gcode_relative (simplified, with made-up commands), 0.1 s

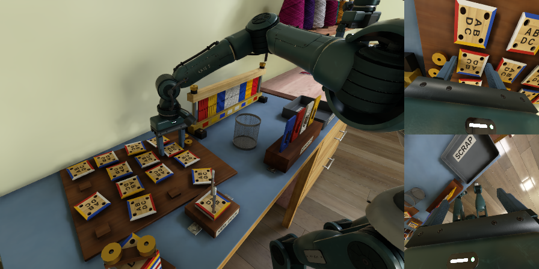R 400 -116 302, 0 0 -100, 0 -100 0, 110. L 372 532 28, 0 1 -100, -35 94 1, 65. Base. Camera -196 607 439, 81 -25 -53, -29 -96 2

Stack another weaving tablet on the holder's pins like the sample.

T2 G91 G1 X0.0 Y0.0 Z0.4 A0.0 B0.0 C0.0 S53.0
